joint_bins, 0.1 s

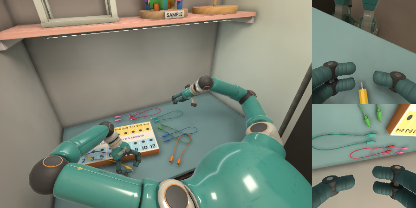R joints 94 74 -29 124 69 -88 -18, 572 -180 192, 66 20 -72, -1 97 26, 22, tips 0 -20 129, 12 19 131, -12 19 131. L joints 137 83 -111 110 134 -79 -36, 402 218 48, -44 -25 -86, -26 96 -14, 22, tips 0 20 129, 12 -19 130, -12 -19 130. Torso joints 300. Base. Camera -77 373 716, 72 -44 -54, -55 -84 -4

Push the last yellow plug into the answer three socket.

128 128 128 128 128 128 128 45 128 128 128 128 128 128 128 128 128 128 122 122 118 129 129 115 44 128 128 128 128 128 128 128 128 128 128 128 128 128
